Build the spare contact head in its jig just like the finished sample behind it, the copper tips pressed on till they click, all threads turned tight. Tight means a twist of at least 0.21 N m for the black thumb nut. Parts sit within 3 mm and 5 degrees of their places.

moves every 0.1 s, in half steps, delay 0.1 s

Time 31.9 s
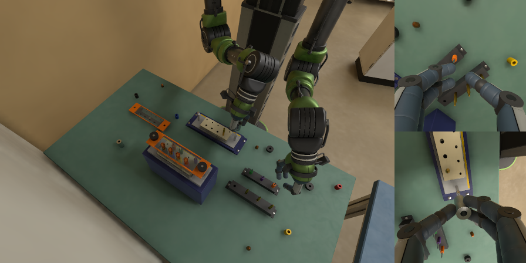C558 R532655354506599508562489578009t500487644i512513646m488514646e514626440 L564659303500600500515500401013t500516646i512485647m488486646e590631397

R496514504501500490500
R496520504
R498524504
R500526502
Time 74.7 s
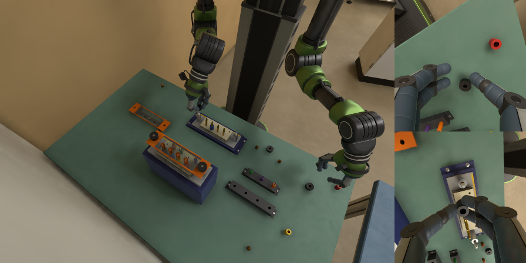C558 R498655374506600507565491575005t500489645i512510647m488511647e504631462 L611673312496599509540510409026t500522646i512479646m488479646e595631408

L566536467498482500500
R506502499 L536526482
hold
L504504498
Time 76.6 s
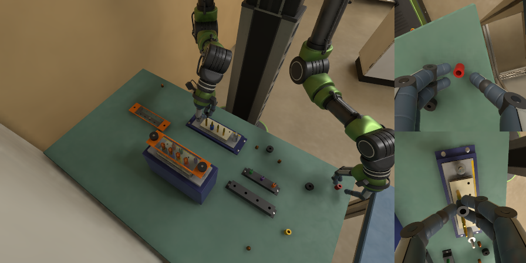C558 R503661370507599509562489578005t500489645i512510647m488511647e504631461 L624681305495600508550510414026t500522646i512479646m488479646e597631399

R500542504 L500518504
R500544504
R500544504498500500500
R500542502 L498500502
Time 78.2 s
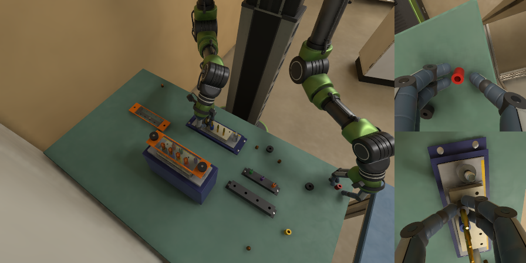C558 R503677370507599508562489578005t500489645i512510647m488511647e504631465 L624685305495600508550510414026t500522646i512479646m488479646e597631400

hold
R498498502t500507497i500492497m500492497 Lt500495499i500504500m500504500
Rt500502499i500497499m500497499 L500500502500498498500t500494499
Rt500499500i500501500m500501500 Lt500494500i500504500m500504500
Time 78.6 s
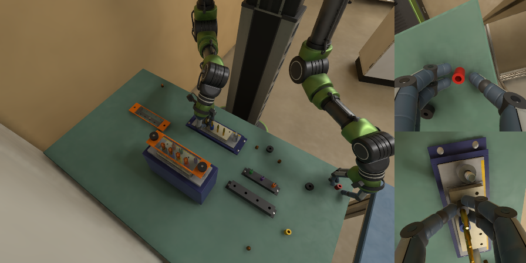C558 R503677370507599508562489578005t500488645i512510647m488511647e504631465 L624685305495600508550510414023t500520645i512480646m488480646e597631400

R500492502t500498500i500502500m500502500 Lt500496500i500504500m500504500
R500470502t500497500i500504500m500504500 L500498502500500500500t500496500i500504500m500504500
R500444504t500496500i500504500m500504500 Lt500495500i500504500m500504500
R492418517500504500500t500490500i500512500m500511500 Lt500495500i500504500m500504500
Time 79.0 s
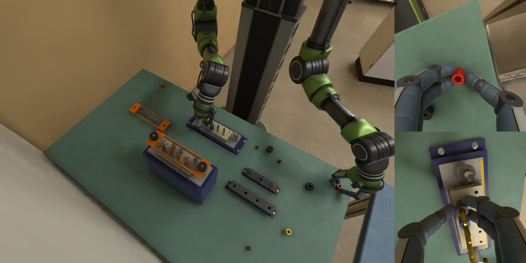C558 R503674370507599508562489578011t500485645i512513647m488514647e504631464 L624686305495600509551510414012t500514645i512485646m488485646e597631400

R482404536500508502500t500492500i500510500m500509500 Lt500495500i500504500m500504500
R462414566498516502500 Lt500501500i500499500m500505500
R445436594498520504500t500498500i500502500 L498494504t500496498i500503499m500502499
R434460615496524504500 L495474506500502500500t500492496i500506497m500505497
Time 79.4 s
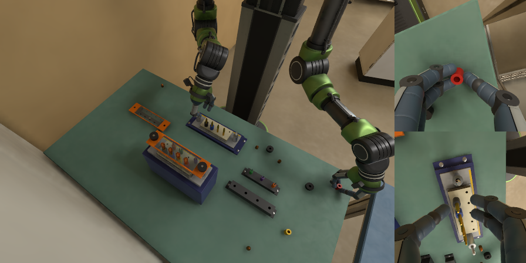C558 R498659379507600506568491573029t500476646i512523647m488523647e504631469 L624685305495600509551510414008t500512646i512486647m488488647e597631400

R429476625495526506500 L487450511500506500500t500490495i500507497m500505497
R427484626497528506500 L461434524500514500500t500493497i500505498m500505498
R427488628497528506500 L431432538500522500500
R427490628497526506500 L404440549500528500500i500506498
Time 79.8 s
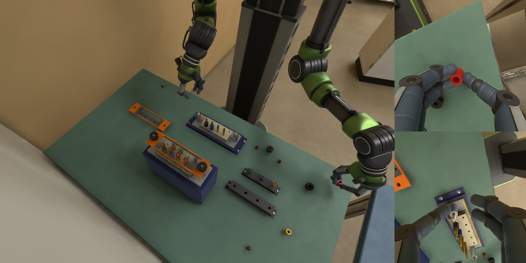C558 R488656396505600503577494564030t500476646i512523647m488523647e504631484 L620678307496600509547510412006t500510644i512487646m488488646e597631401

R427492628497526506500 L389450558500532500500t500493498i500507498m500506498
R427498626497526508500 L382460561502534502500t500492497m500507498
R432504621497526508500 L382466563502536502500t500491496i500508497m500507497
R444516600499522506500 L382470563502536502500
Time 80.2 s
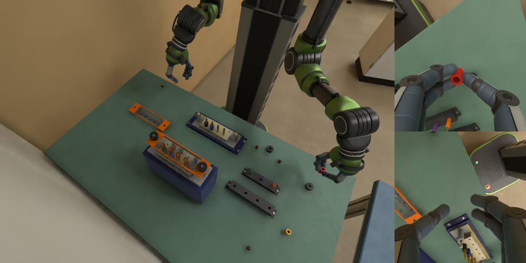C558 R476655417503600501586497551030t500476646i512523647m488523647e512626502 L602670316498600509530510405006t500510645i512487646m488488646e595631411

R461526574500518504500 L380472563500536502500m500507497
R477524544 L380474563500536502500
L378474562502536502500
L378472562502534502500
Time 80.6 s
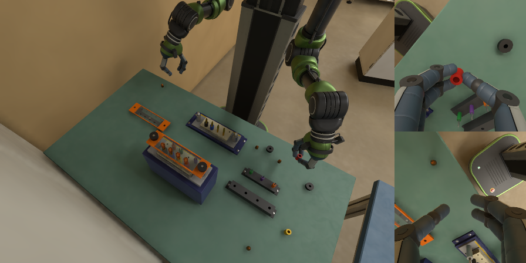C558 R469658429501600500590499543030t500476646i512523647m488523647e524620510 L583665327500600509510509401005t500510645i512487646m488488646e597631420

R500502504500500502500 L378472562502534502500
R500500502 L378472562502534502500
L380472563502536502500
L378472562502536502500
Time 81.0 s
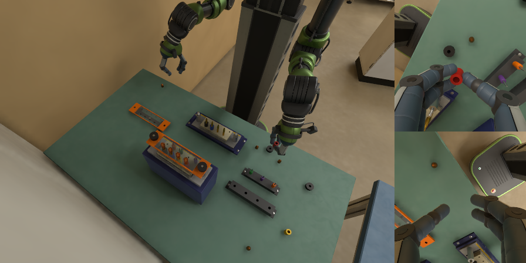C558 R469659429500600500590500543030t500476646i512523647m488523647e525620511 L560660339502600510488510401005t500510645i512487646m488488646e602630421

L378472562500536502500
L378474562500536502500
L378474562502536502500
L378478562502534502500
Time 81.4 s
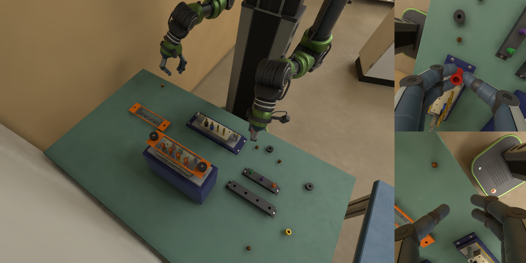C558 R469659429500600500590500543030t500476646i512523647m488523647e525620511 L540656349504600509468510406005t500510645i512487646m488488646e602631416

L382486561502534502500
L402502551502528500500
L427516538502522500500
L457516523
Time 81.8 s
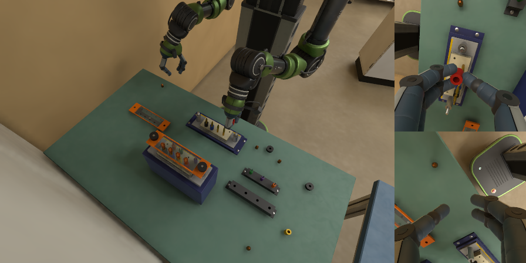C558 R469659429500600500590500543030t500476646i512523647m488523647e525620511 L525655357506599508453510412005t500510645i512487646m488488646e597631411

hold
hold
hold
hold
L500500500500500502500
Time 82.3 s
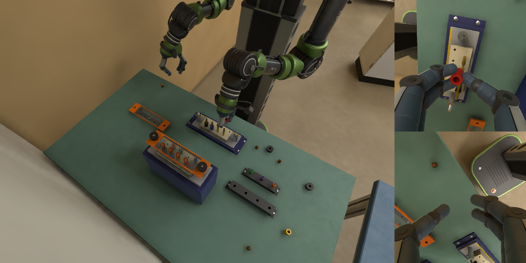C558 R469659429500600500590500543030t500476646i512523647m488523647e525620511 L521656359506599509450510414005t500510645i512487646m488488646e596631410

hold
R502500500
hold
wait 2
L500512496500500498500
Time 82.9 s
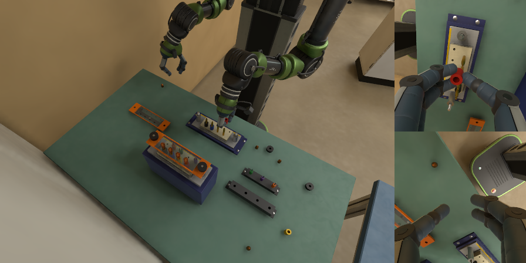C558 R469659429500600500590500543030t500476646i512523647m488523647e525620511 L521657359505599509450510414005t500510645i512487646m488488646e596631410

L499524492
L499532492502500498500
L500534496
L500538500
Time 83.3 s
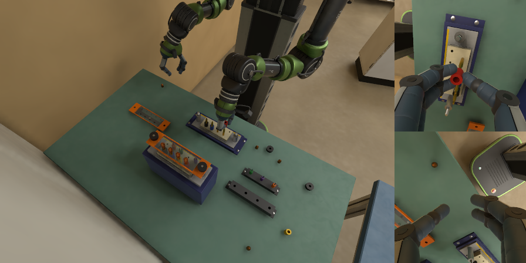C558 R469659429500600500590500543030t500476646i512523647m488523647e525620511 L521660358506599509450511414005t500510645i512487646m488488646e596631410

L502540502
L502542502
L502544502
L502544500t500492497i500509497m500508497
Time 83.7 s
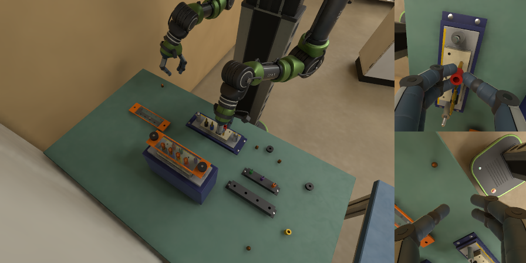C558 R469659429500600500590500543030t500476646i512523647m488523647e525620511 L521667358506599510450512414005t500510645i512487646m488488646e597631411

L500544500
L500540500
L502534502
L502522502
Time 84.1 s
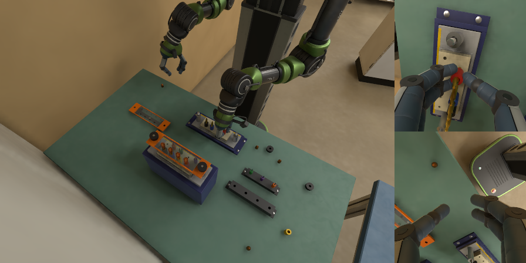C558 R469659429500600500590500543030t500476646i512523647m488523647e525620511 L520674358506599510450512414005t500510645i512488646m488488646e598631411

L502512502
hold
hold
hold
